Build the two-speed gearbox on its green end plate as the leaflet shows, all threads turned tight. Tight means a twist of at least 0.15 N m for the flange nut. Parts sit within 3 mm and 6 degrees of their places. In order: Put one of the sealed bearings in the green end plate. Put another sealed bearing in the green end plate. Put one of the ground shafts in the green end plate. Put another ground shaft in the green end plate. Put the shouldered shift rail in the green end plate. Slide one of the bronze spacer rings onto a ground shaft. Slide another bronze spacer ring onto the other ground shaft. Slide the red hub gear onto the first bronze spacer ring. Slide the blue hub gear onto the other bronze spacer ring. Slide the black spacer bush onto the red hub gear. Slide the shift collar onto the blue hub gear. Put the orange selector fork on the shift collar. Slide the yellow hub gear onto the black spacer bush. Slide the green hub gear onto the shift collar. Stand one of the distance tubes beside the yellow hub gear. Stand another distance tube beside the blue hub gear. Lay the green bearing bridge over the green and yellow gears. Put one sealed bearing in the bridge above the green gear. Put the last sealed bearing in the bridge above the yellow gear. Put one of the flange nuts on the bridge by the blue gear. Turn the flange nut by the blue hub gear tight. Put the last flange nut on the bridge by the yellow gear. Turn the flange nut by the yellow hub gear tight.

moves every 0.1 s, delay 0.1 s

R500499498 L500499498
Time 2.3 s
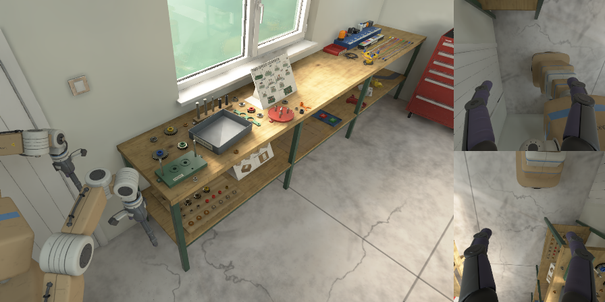C542 R426715387500600500429500570126t500426646i500574647e403660333 L347717440500600500571500430126t500575646i500426647e294653421

R500496498e501497499 L500496498
R499490498e503488496 L500489498e502491500
R499481497e503480495 L499480498e502482499
R500475497e500477496 L499475498e503478498
R500473498e498478498 L500473498e505477496
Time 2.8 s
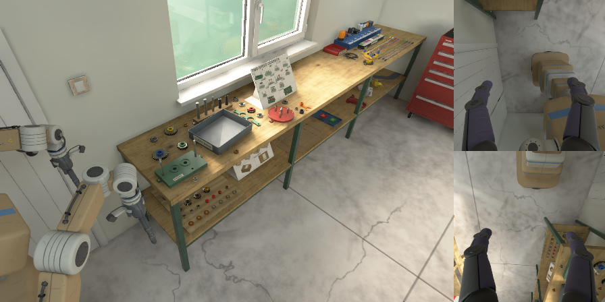C542 R425709386500600500429500570126t500426646i500574647e403655331 L346711439500600500571500430126t500575646i500426647e294649420

R500474499e498479500 L501474499e505477497
R500477499e500479500 L500476499e503478499
R500482499e503480499 L500481499e501481502
R500488498e506484499 L500488498e500486505
R500496498
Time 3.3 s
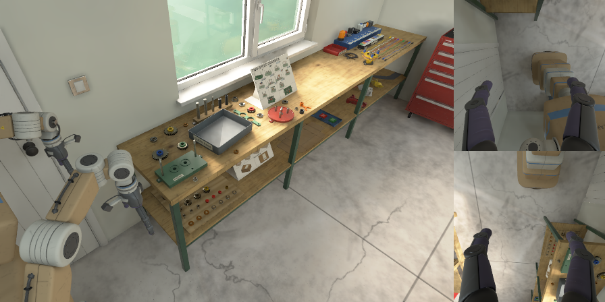C542 R425697387500600500429500570126t500426646i500574647e403643330 L346699440500600500571500430126t500575646i500426647e295636419

hold
hold
L500498498
hold
hold
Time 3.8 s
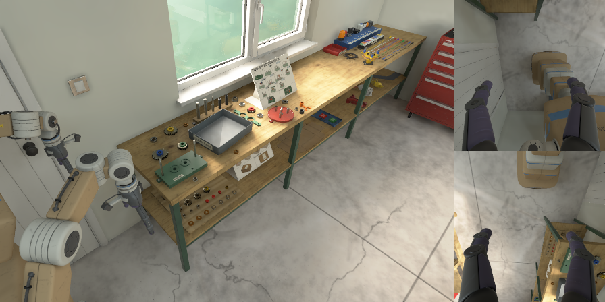C542 R425697387500600500429500570126t500426646i500574647e403641330 L347699440500600500571500430126t500575646i500426647e295635420

R500500499500499501500
R500502500501498502500
R499505502501496502500
R498508504501494503500
R497510506501493505500
R496512508502491506500
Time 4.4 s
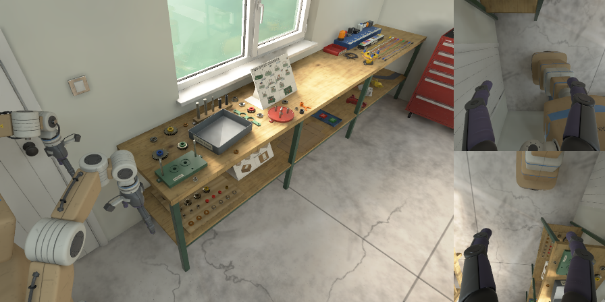C542 R425699388496600500425497566126t500426646i500574647e406642330 L347699440500600500571500430126t500575646i500426647e295635420

R495514510503489507500
R493515512504488509500e522509502
R491516514506488511500
R489517516508487512500
R488516519510487513500
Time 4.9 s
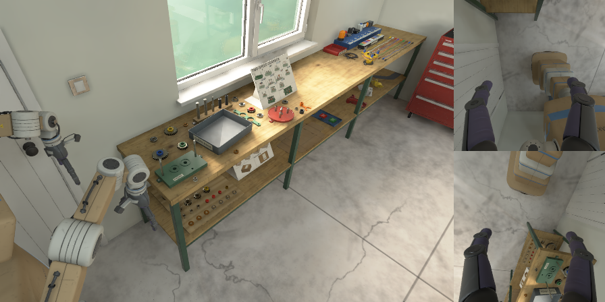C542 R421708395481598504415481549126t500426646i500574647e416646332 L347699440500600500571500430126t500575646i500426647e295635420

R486514521512487514500
R485511522515488515500
R485507523517490517500
R487502525520491518500
R490497527523493519500e536532494
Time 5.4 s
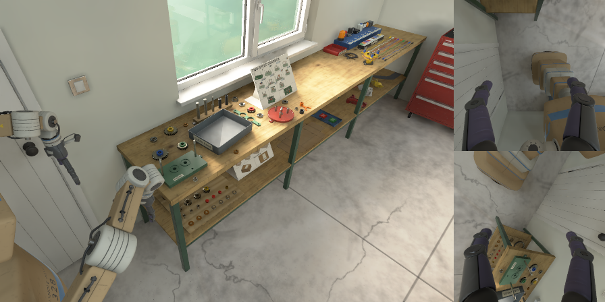C542 R413715408453586518416450520126t500426646i500574647e432657334 L347699440500600500571500430126t500575646i500426647e295635420

R495491527525497520500
R503483527527501521500
R515477526529506522500
R528472523530510521500
R538469517532511520500
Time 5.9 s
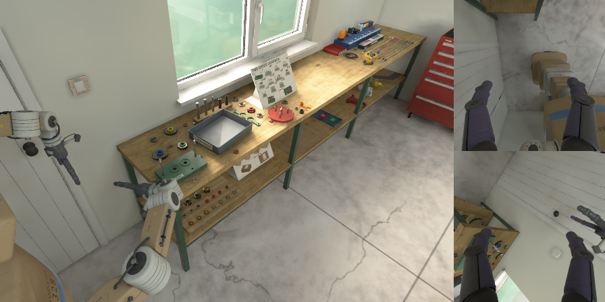C542 R411710423428554544436424489126t500426646i500574647e450676329 L347699440500600500571500430126t500575646i500426647e295635420

R530470504535506513500
R504474491538496503500
R474478481538487494500e502531501
R456481475538482489500e496526507
R451481470540480489500e493520512
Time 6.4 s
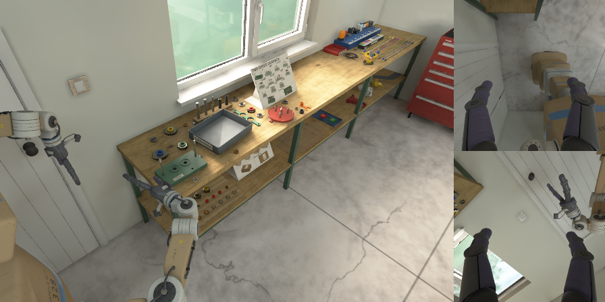C542 R418693426421499561453437438126t500426646i500574647e458697322 L347699439500600500571500430126t500575646i500426647e294635420

R454480467541481491500e492515513
R457479462544482493500e491515513
R463478458546484496500e491515512
R469476454549485500500e490515511
R475476451551487504500e490516511
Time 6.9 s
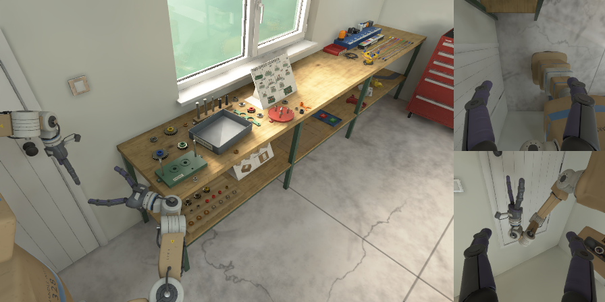C542 R395682406405479522475512404126t500426646i500574647e455707327 L347699440500600500571500430126t500575646i500426647e295635420

R482477450552489509500e490516511
R489479449552491513500e489515510
R496480447554493517500e488515509
R502483447553495522500e488517509
R508486448552496526500e488517508
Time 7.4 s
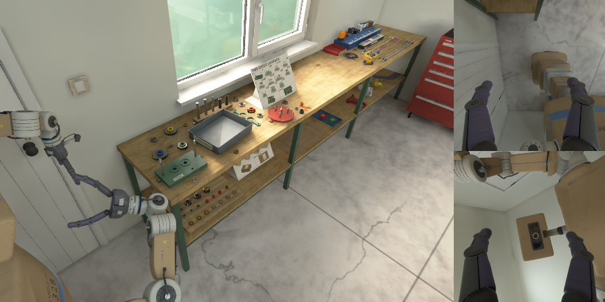C542 R387670378410463475478585452126t500426646i500574647e450715331 L347699440500600500571500430126t500575646i500426647e295635420

R513489449551497530500e487515508
R519493449551498534500e487515508
R524495449551500539500e485514508
R530494446556503546500e485514508
R537490439566508554500e485509510
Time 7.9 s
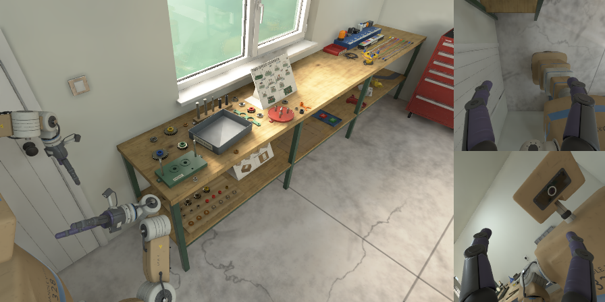C542 R396665350435462435430563534126t500426646i500574647e444725334 L347699440500600500571500430126t500575646i500426647e295635420

R538488436570513556500e485502513
R534492438567516554500e486498514
R531500442564517553500e487496513
R529507446560518550500e490494512
R526510452554518545500e495490509
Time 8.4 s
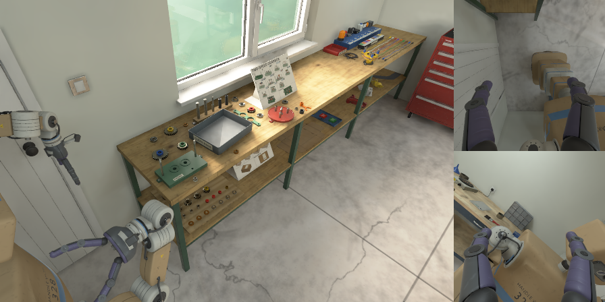C542 R415663317436497423451425544126t500426646i500574647e438726339 L347699440500600500571500430126t500575646i500426647e295635420

R523511456551518540500e499485508
R519511460547518537500e502481507
R516514463546517536500e502480506
R513514464545515533500e504477504
R507508454540509523500e511464501
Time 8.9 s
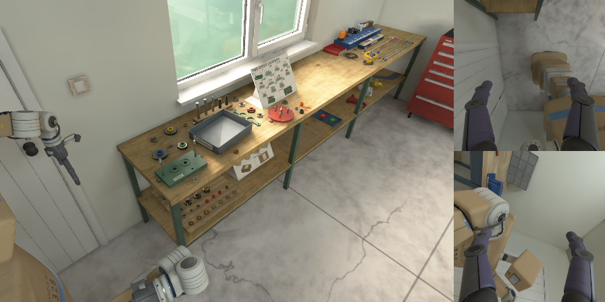C542 R427670296411498454523412459126t500426646i500574647e440719340 L347699439500600500571500430126t500575646i500426647e295635420

R498501441529502504500e520446494
R490500435518498485500e521436486
R486504436510497475500e517435480
R486511441507498472500e513436475
R488519448507501472500e508441472
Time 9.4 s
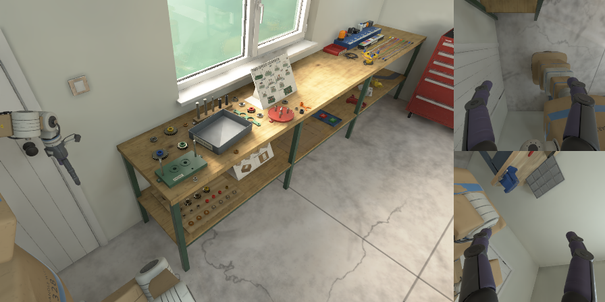C542 R426674266409517461523442422126t500426646i500574647e450694333 L347699439500600500571500430126t500575646i500426647e295635420

R490526453507503472500e503445469
R492531458508504472500e501450466
R494533464509504473500e498456464
R494534466511504473500e495460460
R494531468512502475500e493465458
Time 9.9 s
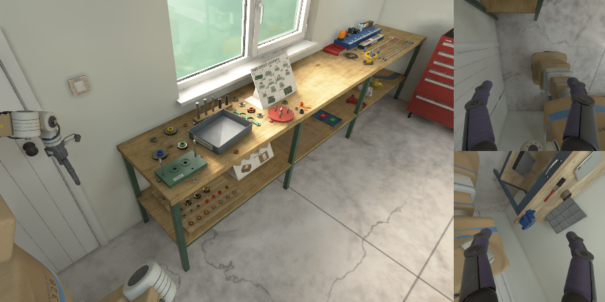C542 R422691243427563473490452413126t500426646i500574647e453666315 L347699439500600500571500430126t500575646i500426647e295635420

R494529469512500476500e492471457
R493527470510498477500
R493527472508498479500
R493526475506498482500
R493525478505498484500
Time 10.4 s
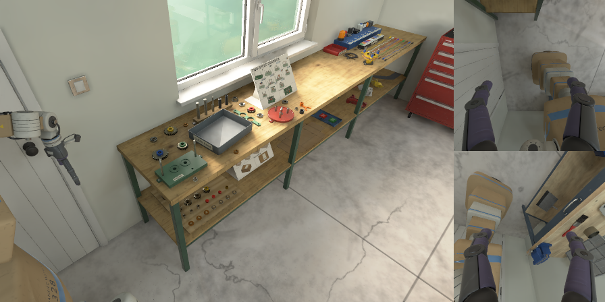C542 R421708227461591491475480405126t500426646i500574647e449651291 L347699439500600500571500430126t500575646i500426647e295635420

R493525480504499485500
R493523483503499487500
R494521486502499489500
R495520488501499491500e496503476
R495518491501499493500e498505478
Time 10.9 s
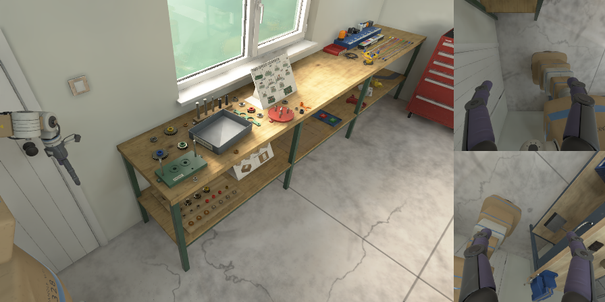C542 R418723217486599498474495404126t500426646i500574647e443648272 L347699439500600500571500430126t500575646i500426647e295635420

R495516493501500494500
R495514493500500494500
R495511494500500495500
R496509496500500497500
R497507498500500498500
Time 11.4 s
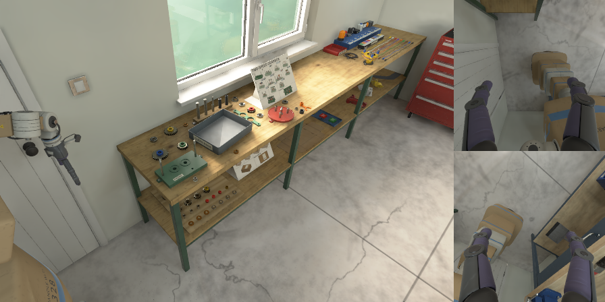C542 R417732213497600500474499403126t500426646i500574647e441649262 L347699439500600500571500430126t500575646i500426647e295635420

R498504499500499498500
R498501499
hold
hold
hold
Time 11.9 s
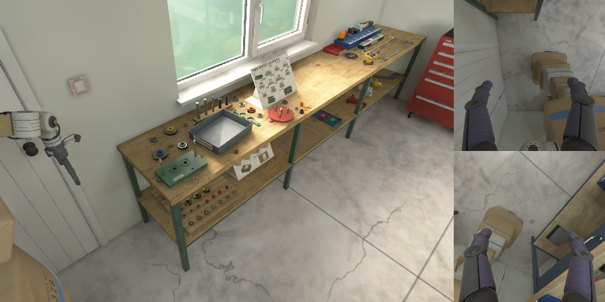C542 R416734212500600500475500403126t500426646i500574647e440650260 L347699439500600500571500430126t500575646i500426647e295635420

hold
hold
R497497500
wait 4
B502497503
B505493508
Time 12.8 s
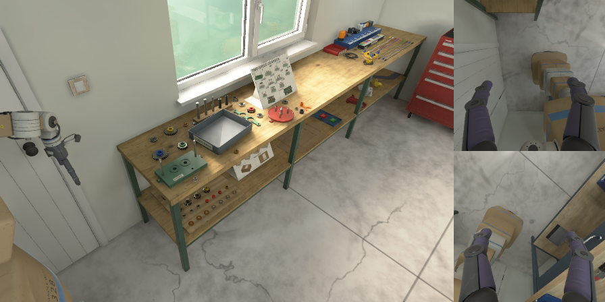C542 R416734212500600500475500403126t500426646i500574647e440650260 L347699439500600500571500430126t500575646i500426647e295635420

B509488513
B513484517
B516480522
B519475526
B522471531
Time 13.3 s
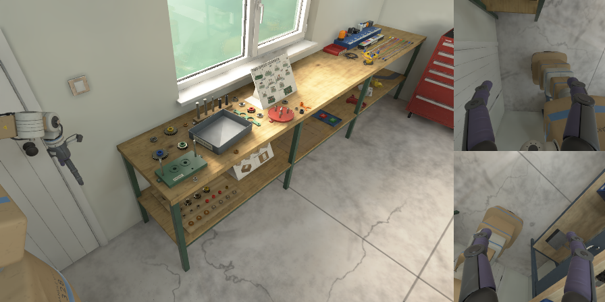C542 R431734216500600500480500402126t500426646i500574647e453650264 L350699439500600500575500434126t500575646i500426647e300635417

B526468535
B528465539
B531461543
B534457546
B536455548
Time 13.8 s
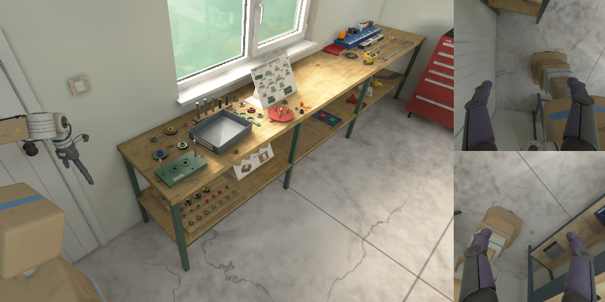C542 R469734228500600500494500400126t500426646i500574647e484650279 L358699437500600500583500445126t500575646i500426647e311635409

B539453552
B541450555
B542449556
B544448558
B546445561
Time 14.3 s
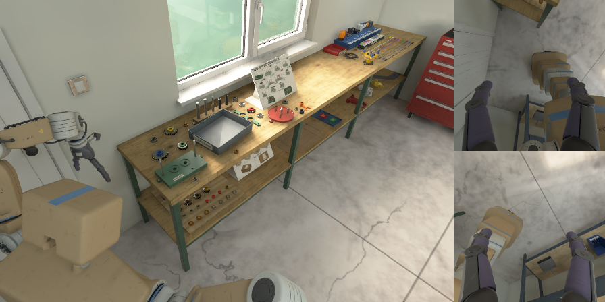C542 R521734254500600500514500401126t500426646i500574647e525650307 L371699438500600500593500462126t500575646i500426647e330635400

B545446560
B547444562
B546444562
B546445562
B547444562
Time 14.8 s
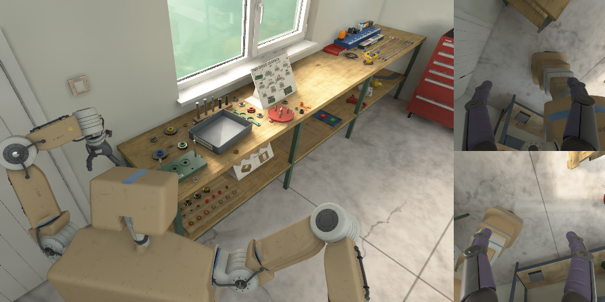C542 R574734298500600500537500407126t500426646i500574647e566650351 L385699441500600500599500485126t500575646i500426647e354635396

B547443563
B545446560
B544447559
B543448557
B541451555
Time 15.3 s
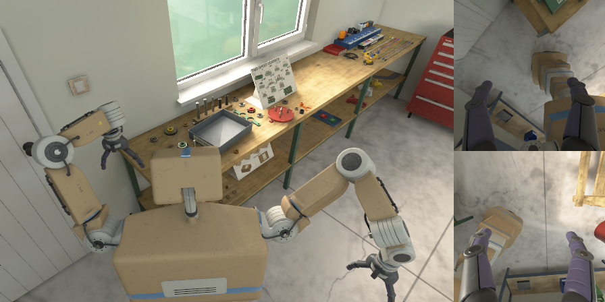C542 R615734353500600500557500418126t500426646i500574647e594650403 L397699448500600500600500509126t500575646i500426647e378635396

B539453553
B537455550
B535457546
B532460543
B529463540
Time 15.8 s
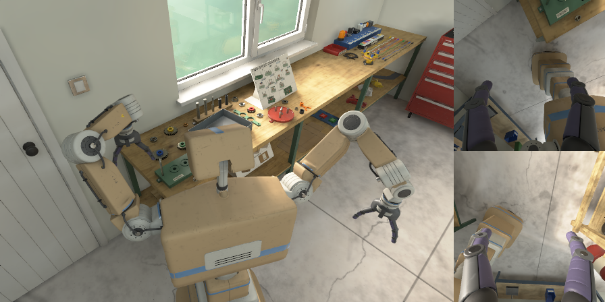C542 R638734406500600500572500431126t500426646i500574647e608650450 L406699456500600500596500528126t500575646i500426647e398635401

B527467537
B524471532
B520474528
B517477524
B514482519
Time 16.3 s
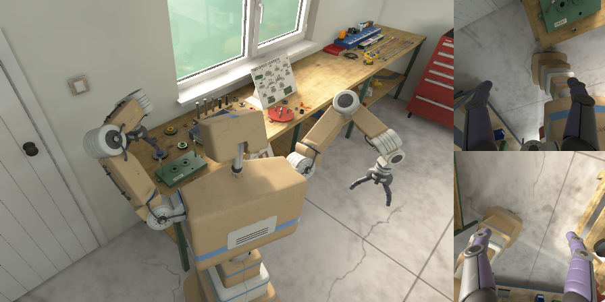C542 R648734443500600500581500441126t500426646i500574647e612649483 L411699462500600500591500541126t500575646i500426647e410635407

B511487515
B507491510
B503495505
R500499498
B498498503
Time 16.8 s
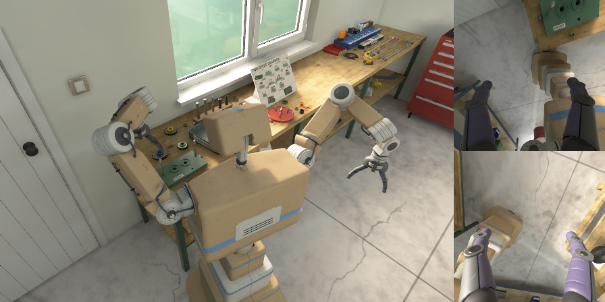C542 R650734458500600500584500445126t500426646i500574647e613649495 L413699465500600500589500545126t500575646i500426647e415635409

B496495506
B495493509
B494491511
B492487514
B490485517
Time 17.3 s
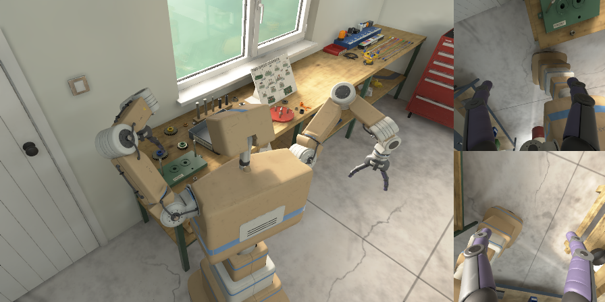C542 R653734461500600500585500448126t500426646i500574647e615650498 L416699461500600500588500547126t500575646i500426647e419635406

B488483520
B487480522
B486478525
B485476528
B484474531
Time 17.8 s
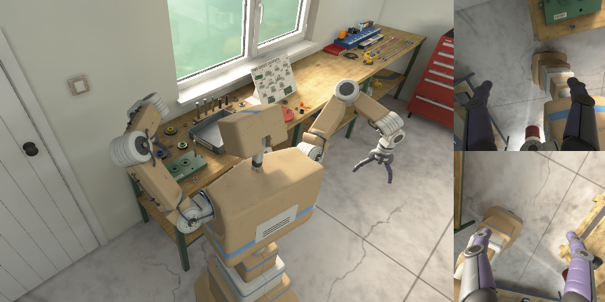C542 R662734471500600500589500455126t500426646i500574647e620650504 L425699452500600500584500554126t500575646i500426647e432635398

B482471533
B480469535
B479467538
B479466539
B478463541
